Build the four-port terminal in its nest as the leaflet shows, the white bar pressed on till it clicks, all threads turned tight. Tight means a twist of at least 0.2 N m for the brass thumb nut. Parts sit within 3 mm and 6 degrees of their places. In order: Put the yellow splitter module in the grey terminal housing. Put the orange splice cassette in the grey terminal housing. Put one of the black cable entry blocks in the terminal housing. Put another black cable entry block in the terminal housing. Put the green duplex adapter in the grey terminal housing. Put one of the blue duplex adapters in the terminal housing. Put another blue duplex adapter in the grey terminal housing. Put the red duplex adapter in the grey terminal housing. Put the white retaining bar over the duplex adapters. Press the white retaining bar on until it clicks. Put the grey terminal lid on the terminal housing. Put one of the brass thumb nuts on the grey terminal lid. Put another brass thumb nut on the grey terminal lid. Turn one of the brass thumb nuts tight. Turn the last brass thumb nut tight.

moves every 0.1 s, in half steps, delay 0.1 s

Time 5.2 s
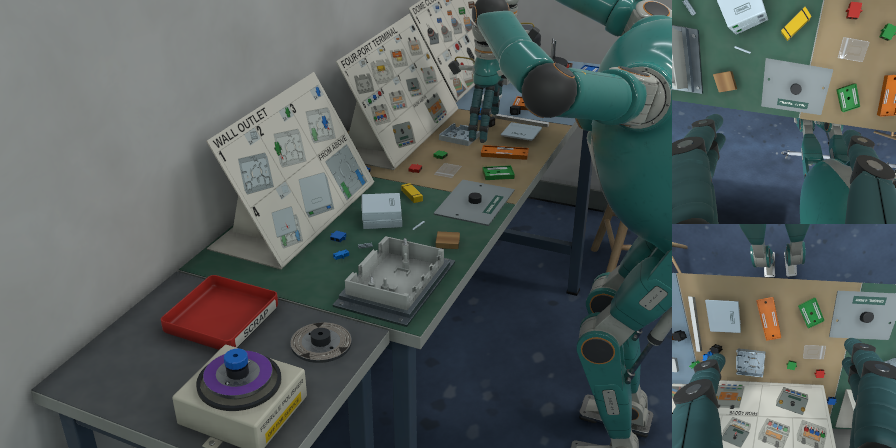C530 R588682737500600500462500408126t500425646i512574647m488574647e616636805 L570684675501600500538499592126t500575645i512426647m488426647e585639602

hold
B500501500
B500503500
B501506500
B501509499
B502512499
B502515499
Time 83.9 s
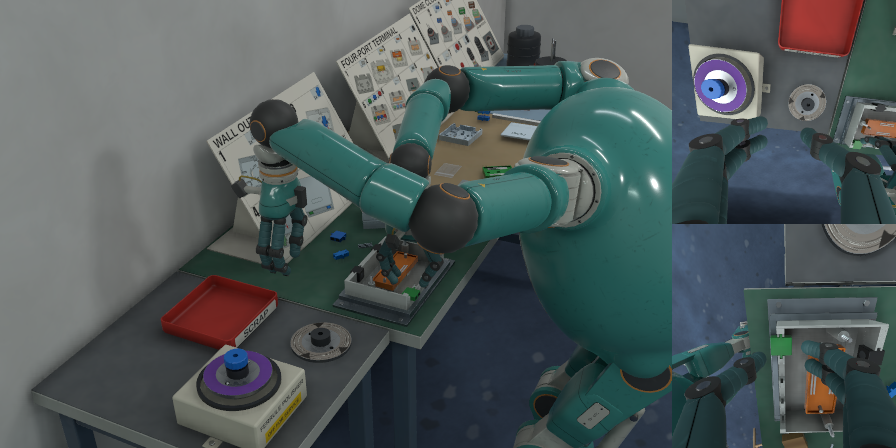C530 R522718585499600501410499543040t500472646i512527647m488531647e546656655 L470683545500600500542500591036t500527646i512474647m488474647e528643502

R458476582500448498500
R451490593500442498500
R450498595502440500500e499504569
R452500595502440500500e502502566
R450500595500438500500e504506564
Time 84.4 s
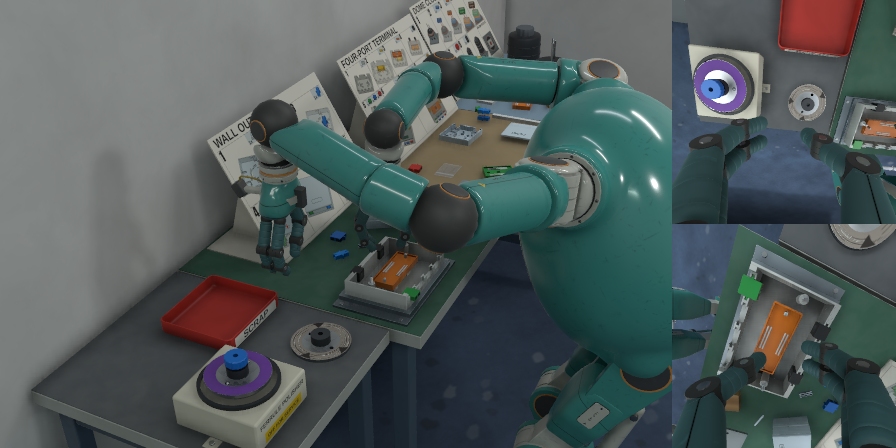C530 R511711606500600500400500497038t500472646i512527647m488528647e545654672 L470683545500600500542500591036t500527646i512474647m488474647e528643502

R450502595500438500500e506512560
R450500595502440500500e509508553
R452500595502440500500e508508545
R452502595502440500500e509508541
R453508589500442500500e508510533
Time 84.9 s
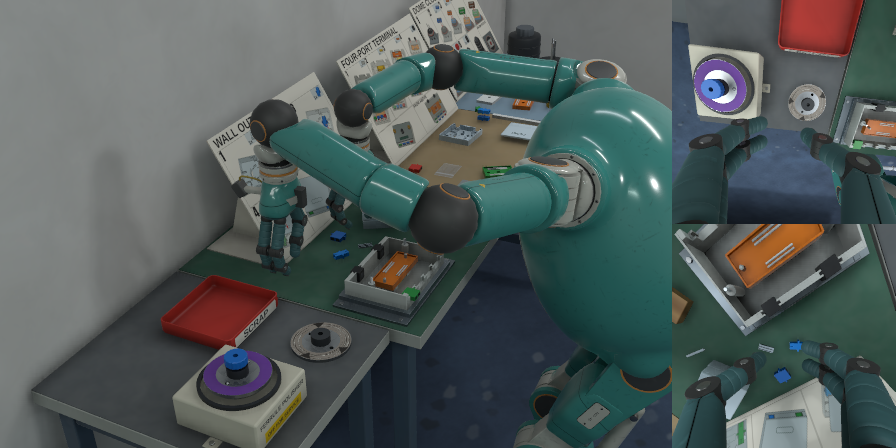C530 R497712632500600500418500443038t500472646i512527647m488528647e547657688 L470683545500600500542500591036t500527646i512474647m488474647e528643502

R459522576500446500500e505516526
R472544552502456500500
R485556528502470500500
R495554509
R500546502500496502500
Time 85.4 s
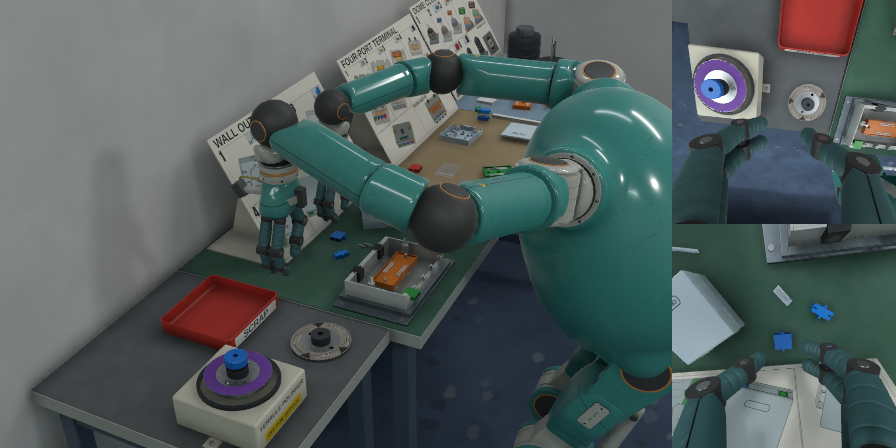C530 R488720650500600500450500413038t500472646i512527647m488528647e548663694 L470683545500600500542500591036t500527646i512474647m488474647e528643502

R500536500
R500524500
R500510500
R500502500
hold
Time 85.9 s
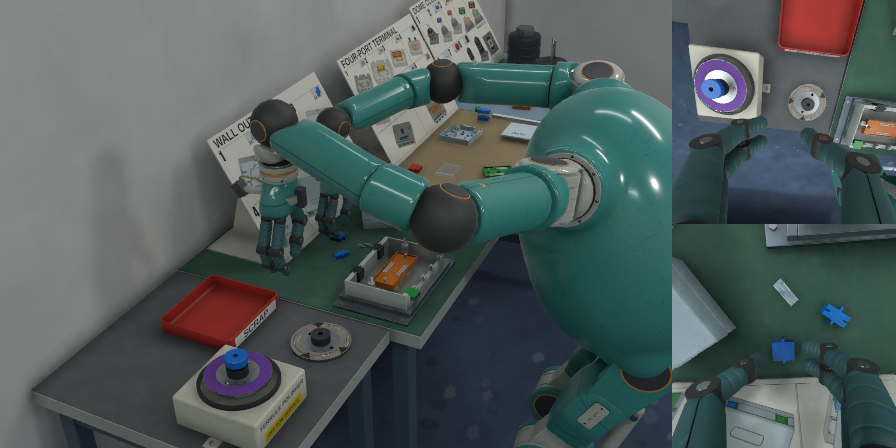C530 R488728650499600500452500412038t500472646i512527647m488528647e548667695 L470683545500600500542500591036t500527646i512474647m488474647e528643502

hold
R500502500
R498506500500502500500
R498510502
R500512500
R500512500
R500512500
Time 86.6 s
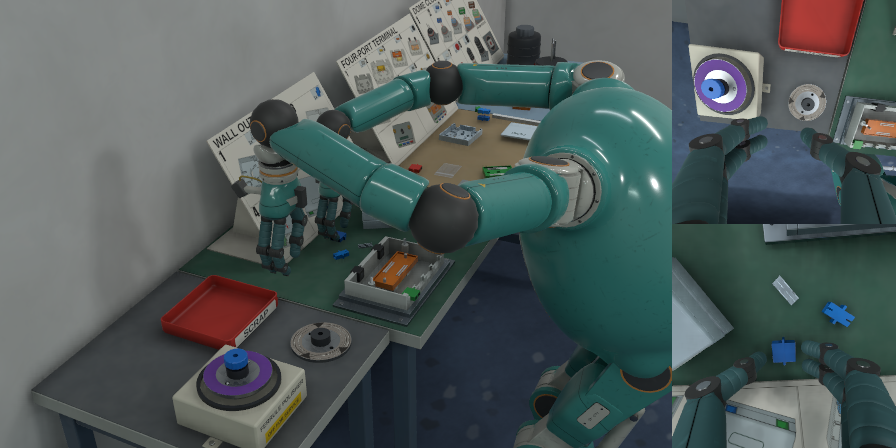C530 R488730650499600500451500413038t500472646i512527647m488528647e548668695 L470683545500600500542500591036t500527646i512474647m488474647e528643502

R500510500
R500506500
R500504500
R500504500
R500504500
